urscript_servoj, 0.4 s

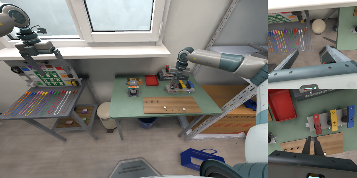R joints 94 56 -98 96 -88 85 -114, 618 -381 106, -1 1 -100, -43 -90 0, 14. L joints 109 53 -93 88 -79 103 -144, 626 394 292, 0 0 -100, 0 -100 0, 128. Torso joints 617. Base. Camera 136 -10 595, 70 -9 -71, -12 -99 0
servoj([1.6362, 0.9723, -1.7067, 1.6810, -1.5372, 1.4821, -1.9935]) # right
rq_move(226) # right
servoj([1.9026, 0.9258, -1.6177, 1.5442, -1.3777, 1.7918, -2.5068]) # left
rq_move(0) # left
set_torso([0.617])
set_base([0.000, 0.000, 0.0000])

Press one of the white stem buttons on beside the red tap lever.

servoj([1.6619, 0.9267, -1.7283, 1.4620, -1.5095, 1.4880, -2.1692]) # right
rq_move(255) # right
servoj([1.9082, 0.9241, -1.6157, 1.5405, -1.3743, 1.7986, -2.5076]) # left
set_torso([0.613])
set_base([0.000, 0.000, 0.0003])
